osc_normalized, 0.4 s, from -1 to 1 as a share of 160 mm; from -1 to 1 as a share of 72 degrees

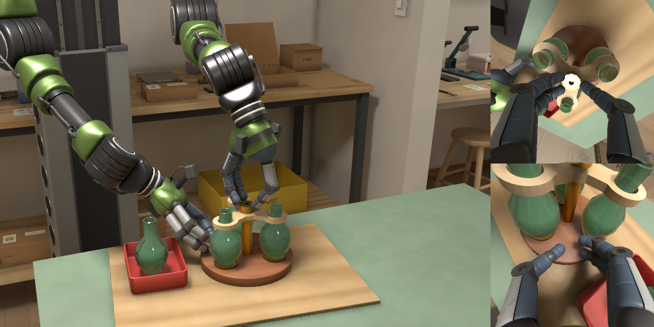R 570 29 45, 68 42 -61, 66 -71 25, 20, tips 0 -19 146, 12 18 147, -12 18 147. L 625 81 140, -10 -4 -99, 94 33 -11, 22, tips 0 20 145, 12 -19 146, -12 -18 146. Base. Camera 1417 -418 561, -79 49 -35, 53 85 1

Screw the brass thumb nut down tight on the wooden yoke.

[0.000, 0.000, 0.000, 0.000, 0.000, 0.000, 0.57, 0.000, 0.000, 0.000, 0.000, 0.000, 0.000, 0.000, 0.000, 0.000, -0.015, 0.006, 0.000, 0.002, 0.005, 0.590, 0.50, 0.000, 0.026, 0.001, 0.000, -0.032, 0.001, 0.000, -0.038, 0.001, 0.000, 0.000, 0.000]
